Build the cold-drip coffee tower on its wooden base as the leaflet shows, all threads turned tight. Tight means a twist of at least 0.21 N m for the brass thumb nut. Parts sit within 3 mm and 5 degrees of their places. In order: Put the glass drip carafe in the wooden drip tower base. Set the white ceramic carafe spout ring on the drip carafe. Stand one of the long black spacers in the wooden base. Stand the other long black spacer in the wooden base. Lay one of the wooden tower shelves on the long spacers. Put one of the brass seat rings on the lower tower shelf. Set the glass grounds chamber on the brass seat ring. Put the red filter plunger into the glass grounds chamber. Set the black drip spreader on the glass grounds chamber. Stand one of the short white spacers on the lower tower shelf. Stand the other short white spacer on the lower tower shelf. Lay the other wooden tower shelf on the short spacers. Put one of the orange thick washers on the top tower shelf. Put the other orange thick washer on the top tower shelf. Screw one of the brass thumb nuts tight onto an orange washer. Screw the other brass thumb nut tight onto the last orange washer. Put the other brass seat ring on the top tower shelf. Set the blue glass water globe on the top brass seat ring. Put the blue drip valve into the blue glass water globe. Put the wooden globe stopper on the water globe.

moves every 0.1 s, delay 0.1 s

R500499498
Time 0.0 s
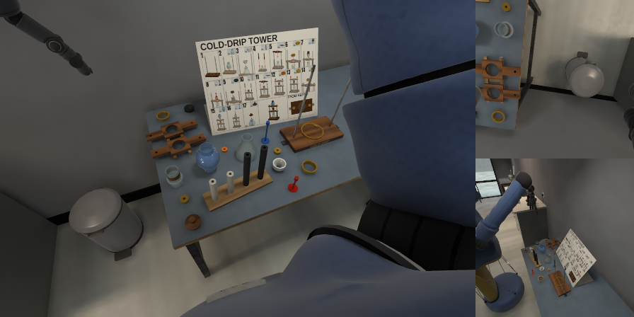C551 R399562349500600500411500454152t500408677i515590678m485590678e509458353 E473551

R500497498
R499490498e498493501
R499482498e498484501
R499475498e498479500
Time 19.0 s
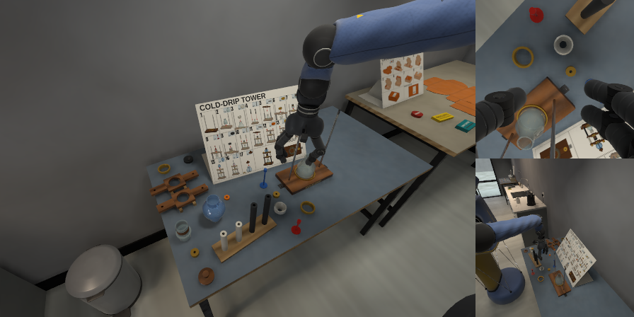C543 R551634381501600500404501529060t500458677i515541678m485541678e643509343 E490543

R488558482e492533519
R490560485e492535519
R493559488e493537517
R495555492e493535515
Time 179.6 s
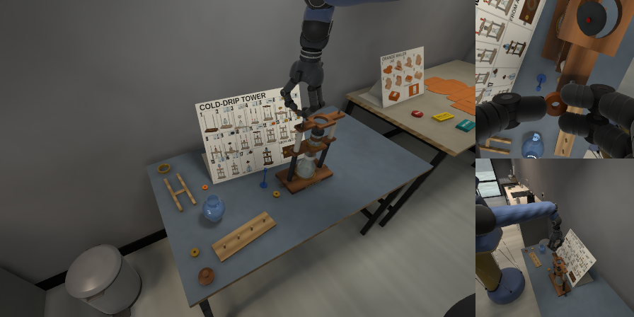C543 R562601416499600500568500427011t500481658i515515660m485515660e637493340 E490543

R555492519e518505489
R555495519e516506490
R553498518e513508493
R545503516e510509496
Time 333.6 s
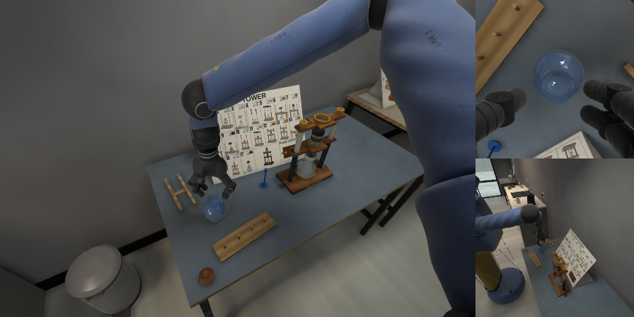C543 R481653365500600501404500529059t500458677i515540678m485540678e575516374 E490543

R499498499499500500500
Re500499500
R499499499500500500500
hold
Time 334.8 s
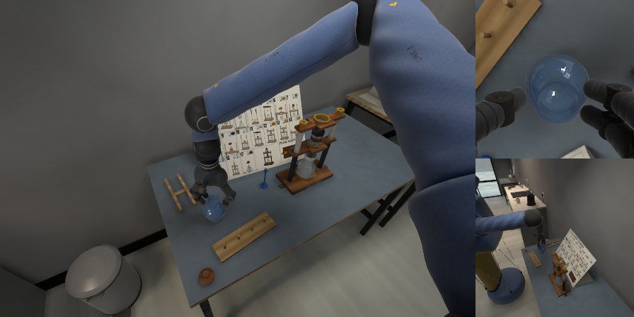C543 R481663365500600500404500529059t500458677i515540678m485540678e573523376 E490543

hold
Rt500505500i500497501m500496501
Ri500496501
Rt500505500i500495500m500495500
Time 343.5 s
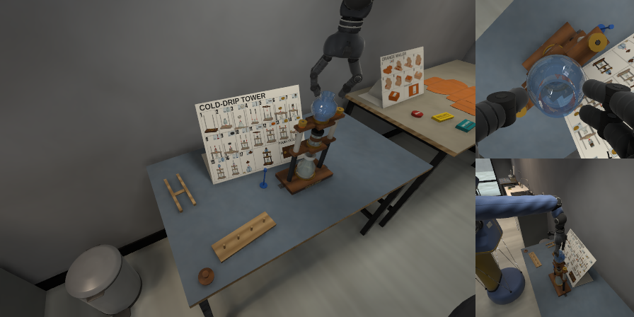C543 R580582420499600499404499529056t500460677i515539678m485539678e638479329 E490543

R483481494e491491500
R473492490e489494504
R461505487e488499510
R451515484e486504515
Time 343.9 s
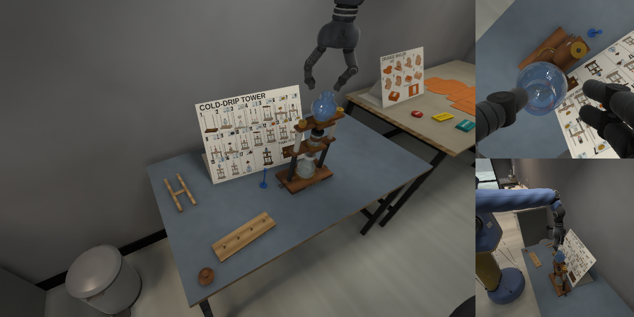C543 R569579417499600499404500529056t500460677i515539678m485539678e633476330 E490543

R447524483501500500500e485508519
R449530483e485512521
R454538484e485516524
R459545485e486521525
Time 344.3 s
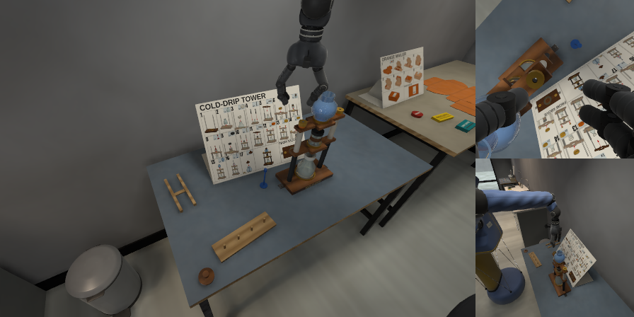C543 R548593410500600500404500529056t500460677i515539678m485539678e626479338 E490543

R467552488e487525526
R474556490e489529526
R480558492e490532526
R484560494e491534525
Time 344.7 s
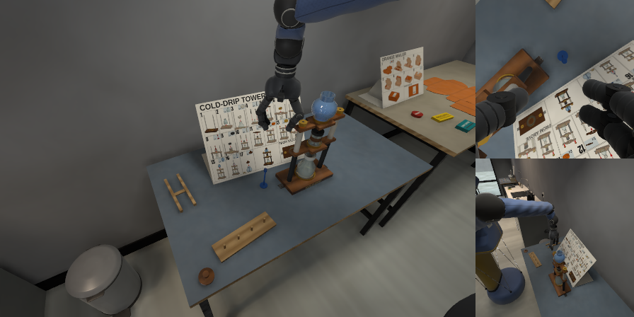C543 R536617406500600500404501529056t500460677i515539678m485539678e619489349 E490543

R488562495e492537524
R492562496501500500500e492538523
R495558497e493536520
R497552498e495534517
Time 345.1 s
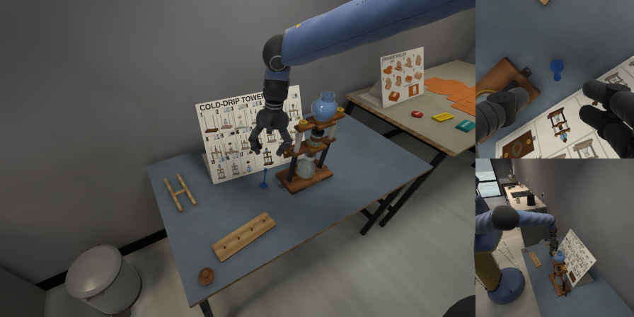C543 R532644405501600500404501529056t500460677i515539678m485539678e614504359 E490543

R499539499e502534512
R500526499e509534508
R500513498e508523504
hold
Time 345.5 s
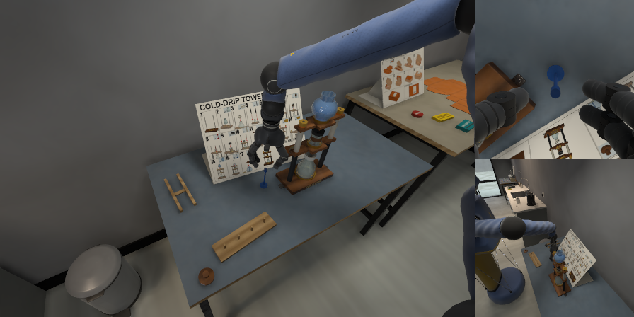C543 R531657405500600500404500529056t500460677i515539678m485539678e615515363 E490543

R499498499
hold
R499499499t500503500i500496500m500496500
R499506499t500512500i500488500m500488500e504515503
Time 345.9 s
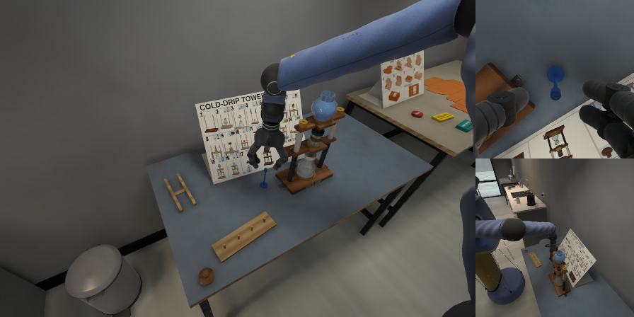C543 R531656405500600500404500529055t500461677i515539678m485538678e615515363 E490543

R498514499i500488500m500488500e507528505
R500518499t500512500i500488500m500488500e505526505
R499515499t500503499i500497499m500497499
R498507498t500502500i500498500m500498500
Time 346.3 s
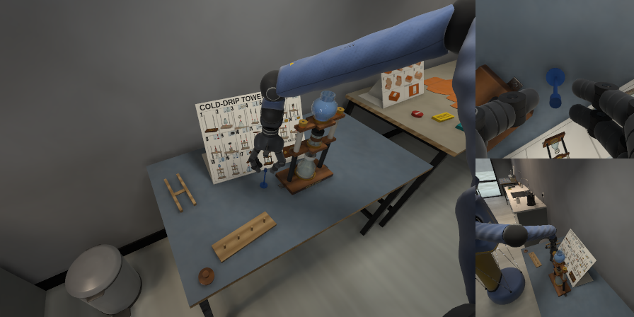C543 R531663405500600500404500529029t500473676i515526678m485526678e616524365 E490543

Rt500503499i500497499m500498499
Rt500508498i500493499m500493499
Rt500500501i500499500m500499500
Rt500503499i500497499m500497499
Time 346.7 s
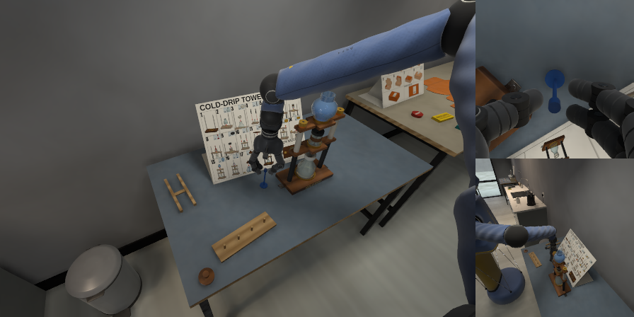C543 R531664405500600500404500529023t500477676i515522677m485522677e616525365 E490543

Rt500502501i500497501m500497501
Rm500497501
Ri500497501m500497501
Rt500503501i500495500m500495500
Rt500504501i500495500m500495500
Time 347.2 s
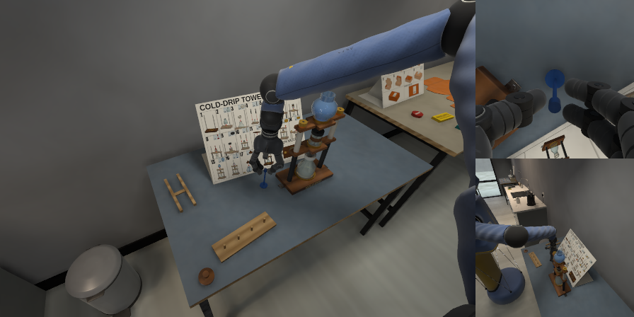C543 R531664405500600500404500529017t500480676i515519678m485519678e616525365 E490543

Rt500504500i500495500m500495500
Rt500505500i500495500m500495500
Rt500506500i500495500m500495500
Rt500501500i500495500m500499500
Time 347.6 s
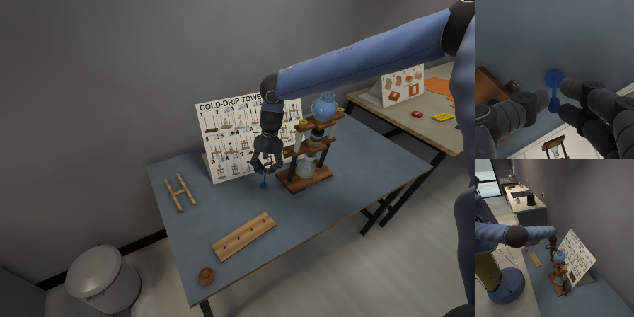C543 R531664405500600500404500529007t500484677i515513678m485514679e616525365 E490543

Ri500495500m500500499
Rt500504498i500499499m500496498
Rt500508497i500498498m500494498
Rt500510497i500497498m500492498
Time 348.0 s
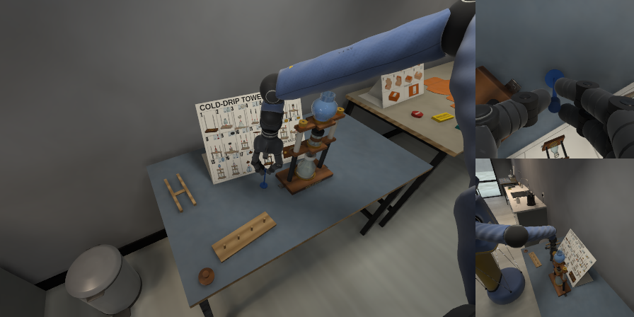C543 R531664405500600500404500529004t500485677i515509678m485515678e616525365 E490543

Rm500491497
Rm500490497
hold
hold
R500488499
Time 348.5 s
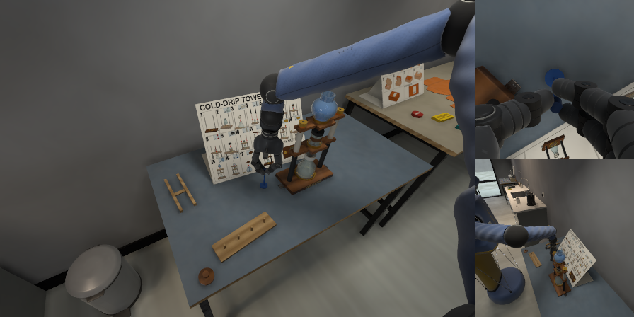C543 R531664405500600500404500529001t500488677i515506676m485515679e617525365 E490543

R500474499
R499459499e505479492
R500448499500500500500e508472488
R501440500e511470485
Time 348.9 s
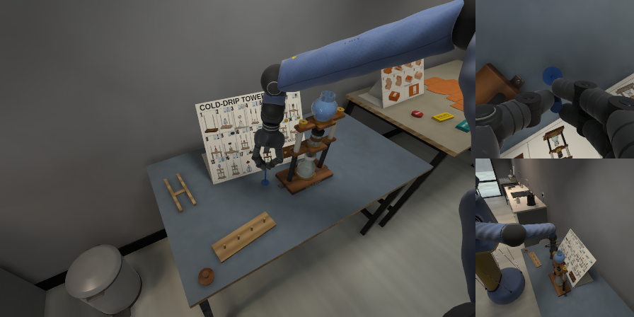C543 R531651405500600501404499529000t500488677i515506676m485516679e619516361 E490543

R503437500500500500500e510470484
R504436502500500500500e509470483
R505436502500500500500e509470482
R507436502500500500500e510471481
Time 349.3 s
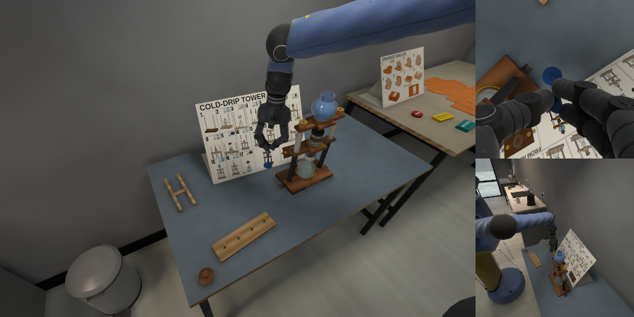C543 R533624406499600502404498529000t500488677i515506676m485516679e624502353 E490543

R509435503500500500500e509473481
R512437503500500500500e509474480
R515438504501500500500e509476480
R519439506501500500500t500506497m500489495e509478480
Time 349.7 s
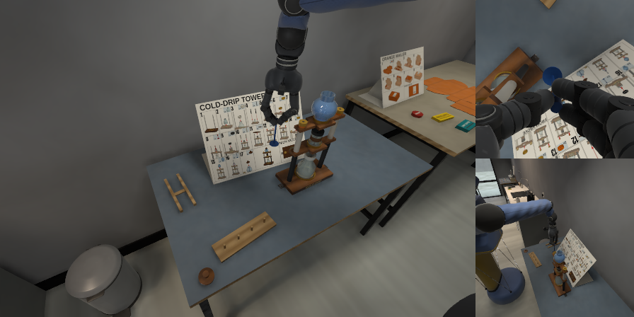C543 R538597407497600503404497529000t500488677i515506676m485516679e629490343 E490543

R523441507e509480480
R529445508500500500500e510482480
R534448510501500501500e512485480
R540453512e511486480
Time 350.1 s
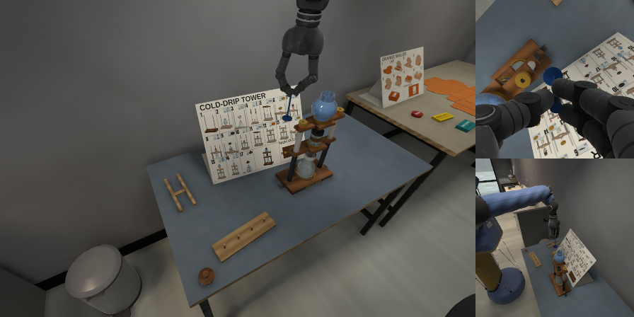C543 R550573411496600504404495529001t500487676i515506676m485515679e635481333 E490543

R545459513e506480478
R545465514e499471474
R543471513501501499500e494468474
R535482510e498481482
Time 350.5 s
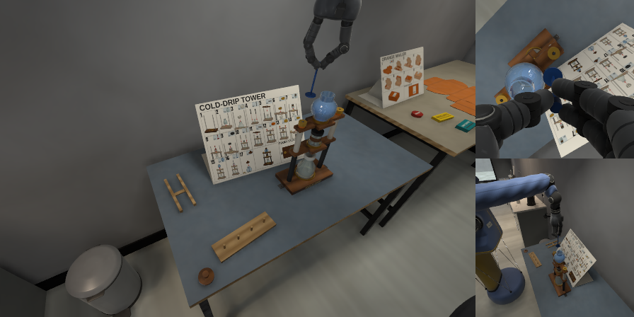C543 R569556417495600504405494529001t500487676i515506676m485515679e635470322 E490543

R526493507501500500500e504496492
R516505505501500500500
R509511502
R503508499
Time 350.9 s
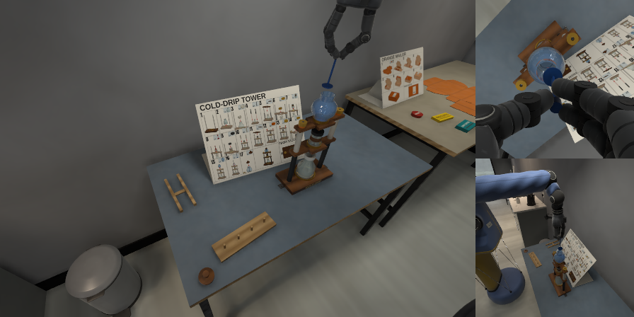C543 R579555421494600505405493529001t500487676i515506676m485515679e638470320 E490543

R499501498
hold
hold
hold
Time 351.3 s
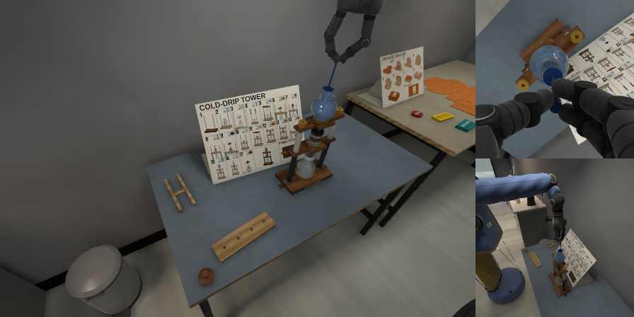C543 R580557420494600506405493529001t500487676i515506676m485515679e638470320 E490543

R500501498
R500502497500500499500
R499502496500500498500
R498501495
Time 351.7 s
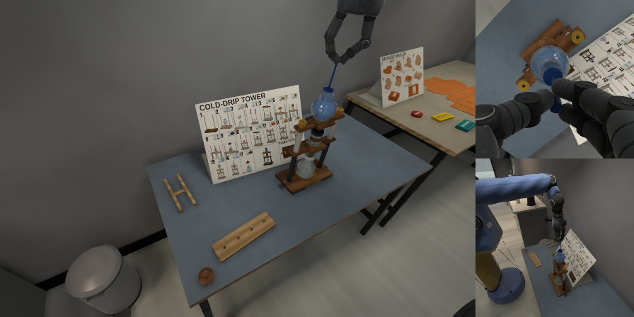C543 R580558420495600506405494529001t500487676i515506676m485515679e638470320 E490543

R498502495500500499500
R500502497
R500503498
R499503498
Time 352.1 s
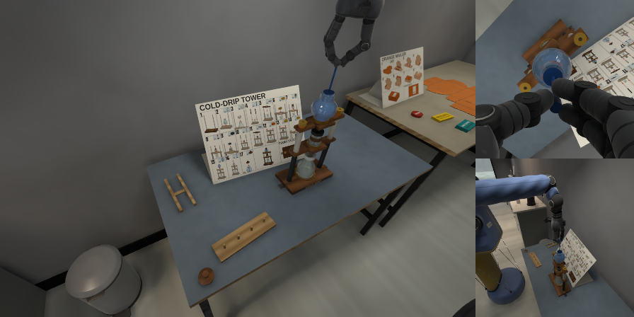C543 R580559419497600506405495529001t500487676i515506676m485515679e639471320 E490543

R499503498
R499503499
hold
hold
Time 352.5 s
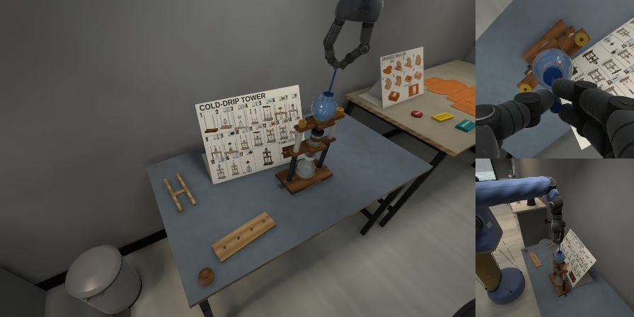C543 R580561419497600505405495529001t500487676i515506676m485515679e639472320 E490543

hold
R499507498
R499518498
R499530498e507514507
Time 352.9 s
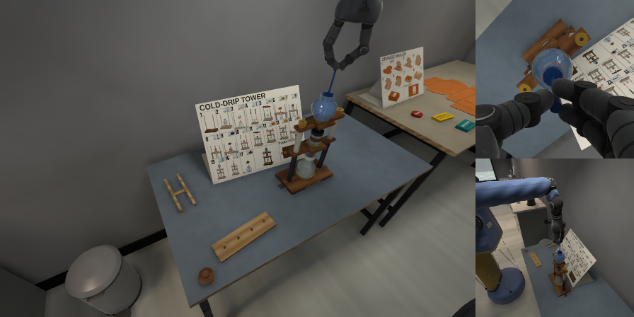C543 R580564419497600506405495530001t500487676i515506676m485515679e641474321 E490543

R499535498
R499532498
R499525498
R498516498
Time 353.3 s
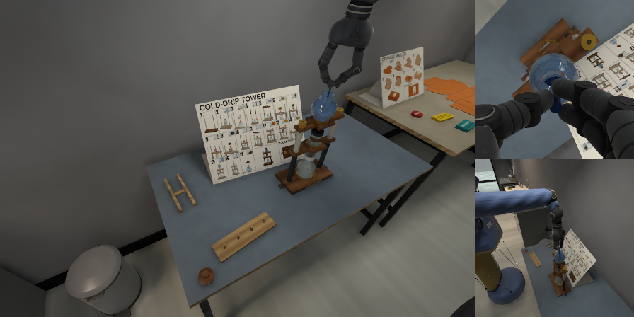C543 R580578419497600505405495530001t500487676i515506676m485515679e643480324 E490543

R498510498
R499504498
hold
hold
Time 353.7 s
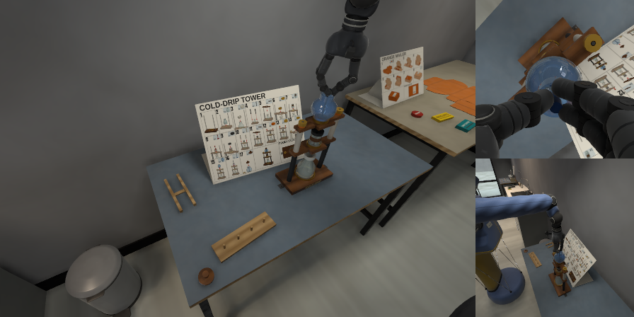C543 R580583419497600505405495529001t500487676i515506676m485515679e644482325 E490543

hold
Rt500503499m500494498
Rt500501500m500499500
Rt500498500i500502500m500501500
